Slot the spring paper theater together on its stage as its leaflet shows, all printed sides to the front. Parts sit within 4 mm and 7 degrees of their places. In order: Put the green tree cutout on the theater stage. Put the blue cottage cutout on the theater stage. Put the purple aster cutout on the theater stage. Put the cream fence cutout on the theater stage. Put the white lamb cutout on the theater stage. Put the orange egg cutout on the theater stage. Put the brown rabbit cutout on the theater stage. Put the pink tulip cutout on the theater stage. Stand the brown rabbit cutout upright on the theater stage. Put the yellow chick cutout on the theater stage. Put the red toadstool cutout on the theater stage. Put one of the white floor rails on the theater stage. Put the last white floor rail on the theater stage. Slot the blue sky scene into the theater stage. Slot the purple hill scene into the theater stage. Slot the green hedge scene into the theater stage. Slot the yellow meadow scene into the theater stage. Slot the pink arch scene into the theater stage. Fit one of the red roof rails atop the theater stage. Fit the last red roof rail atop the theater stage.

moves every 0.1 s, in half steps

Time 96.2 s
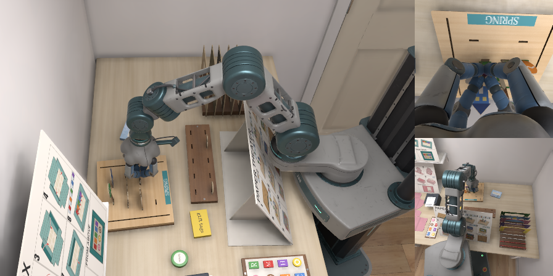C553 R466781427494600497445495417004t500489656i512500656m500511656r489500657e530676431

R500496500i483504490m502481489r523504485
R500494500i483504490m502481488r523504485
R500494498502502498500i483504490m502481488r523504485
R500498498504504496500i483505490m502481488r523504485
R500502498i483505490m502481489r523504485
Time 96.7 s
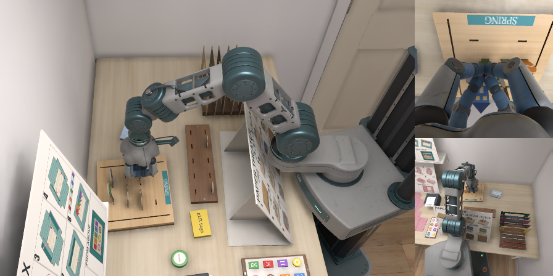C553 R466780427496600499444497417004t500489656i512500656m500511656r489500657e530676430

R502504498i483505490m502481489r523504485
R502504500i483505490m502481489r523504485
R500506500i483505490m502481488r523504485
R500506500t501514492i483505490m502481488r523505485
R500508500t501514492i483505490m502481488r523505485
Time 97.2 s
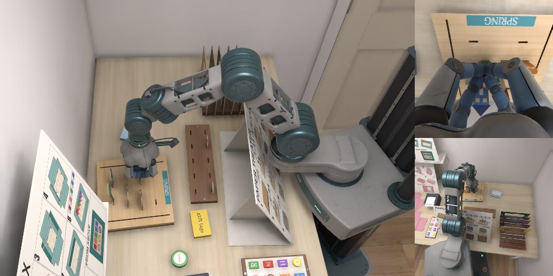C553 R466781427496600499444497417004t500489656i512500656m500511656r489500657e529677430

R500510500t501514492i483505490m502482489r523505485
R500510500t501514492i483505490m502482489r523505485
R500510500t501514492i483505490m502482489r523505485
R500508500t501514492i483505490m502482489r523505485
Rt501514492i483505490m502482489r523505485
